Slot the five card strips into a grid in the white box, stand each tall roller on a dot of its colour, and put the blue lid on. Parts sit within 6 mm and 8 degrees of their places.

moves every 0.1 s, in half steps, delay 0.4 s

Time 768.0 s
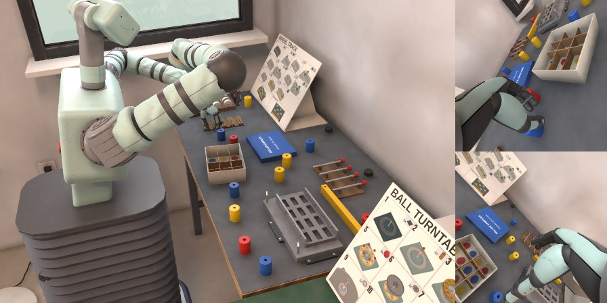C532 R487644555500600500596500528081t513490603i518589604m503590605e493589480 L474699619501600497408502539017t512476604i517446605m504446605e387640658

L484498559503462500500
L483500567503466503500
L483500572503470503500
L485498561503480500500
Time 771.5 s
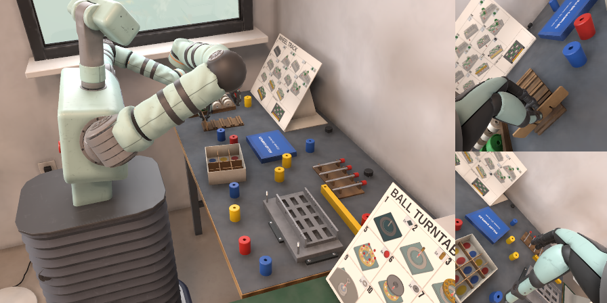C532 R487644555500600500596500528081t513490603i518589604m503590605e493589480 L466706654500600500402500480000t513468604i518456605m504456605e376630658

L513492448498538499500
L510496451498538499500
L510498451498538499500
L510498451498538499500
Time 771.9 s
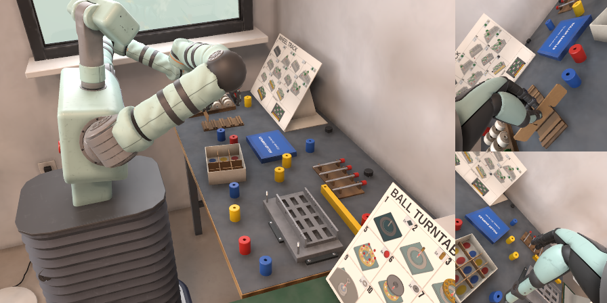C532 R487644555500600500596500528081t513490603i518589604m503590605e493589480 L468692645500600500400500491000t513467604i518455605m503456606e378620657

L512498449498538499500
L510498451498538499500
L512498452498538499500
L510498451498538499500
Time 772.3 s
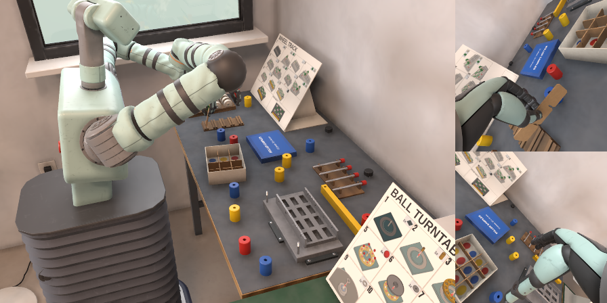C532 R487644555500600500596500528081t513490603i518589604m503590605e493589480 L471692634501600499402501521000t513467604i518455605m503456606e380626658

L510498451498538499500
L512500452498538499500
L512498452498538499500
L510498451498538499500
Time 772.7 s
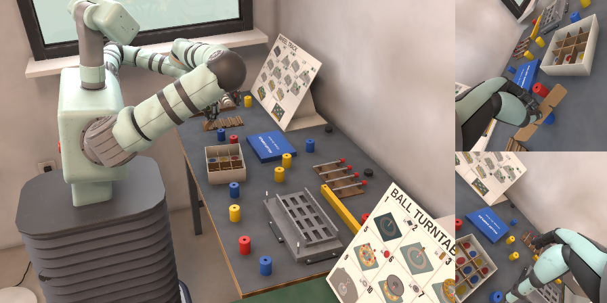C532 R487644555500600500596500528081t513490603i518589604m503590605e493589480 L474692624501600498412502548000t513467604i518455605m503456606e385635659

L510498451500538497500t499494498i499504498
L512498452500536497500
L512498452498536499500
L510498451498538499500
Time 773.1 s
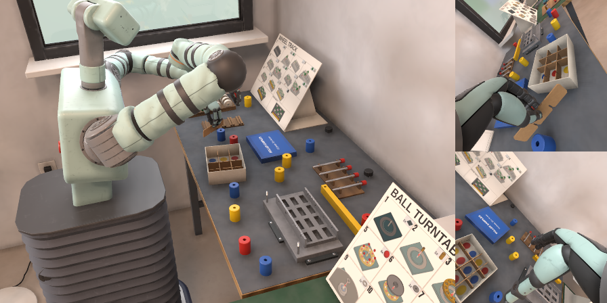C532 R487644555500600500596500528081t513490603i518589604m503590605e493589480 L477693613501600496431503572000t513467604i518455605m503456606e394643658

L510498451498538499500
L513498448498536499500
L515498442498536499500
L514500444501530498500
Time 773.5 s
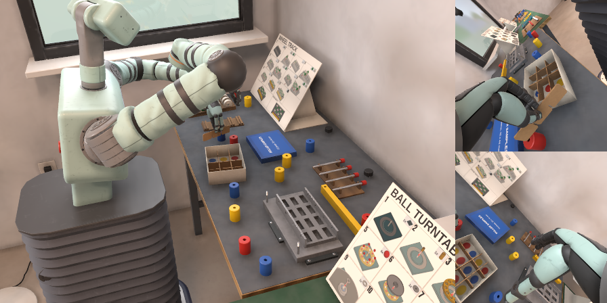C532 R487644555500600500596500528081t513490603i518589604m503590605e492589480 L479693604502600495451505587000t513467604i517455605m503456606e404650655

L512498449501518498500
L506496465
L500496484500502500500
hold
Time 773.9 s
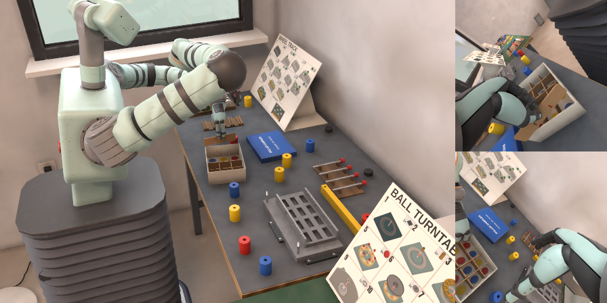C532 R487644555500600500596500527081t513490603i518589604m503590605e492589480 L483693591501600494482506598000t512467604i517455605m503456606e417655651

L498498499
hold
hold
L498502499495512496500
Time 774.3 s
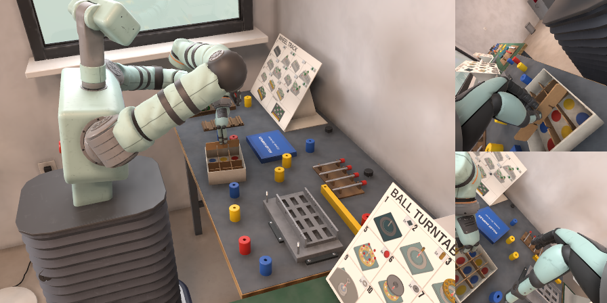C532 R487644555500600500596500528081t513490603i518589604m503590605e492589480 L484694584500600494491506599000t512467604i517455605m503456606e423657647

L498508499492522491500
L498510499495516493500
L498510499
L498510499
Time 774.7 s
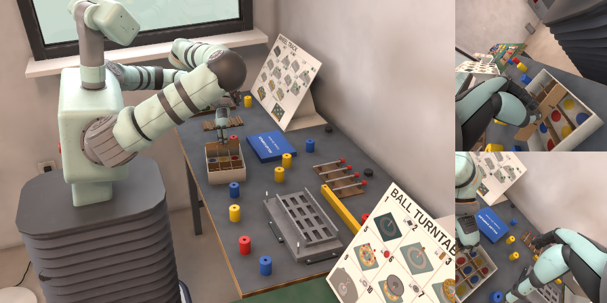C532 R487644555500600500596500528081t513490603i518589604m503590605e492589480 L485694584500600494491506599000t512467604i517455605m503456606e423657647

L500510497
L500514497
L498518499
L497516497
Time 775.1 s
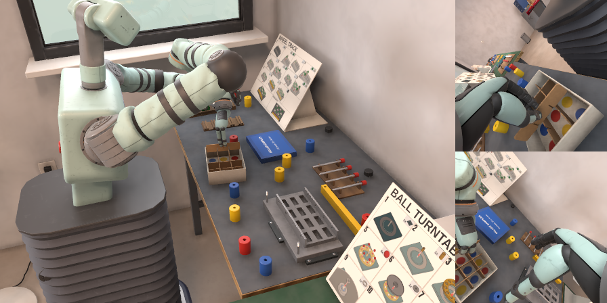C532 R487644555500600500596500528081t513490603i518589604m503590605e492589480 L485696584503599490502510599000t512467604i517455605m503456606e423659646

L497514497m500504498
L498520499
L500524497
L500520497
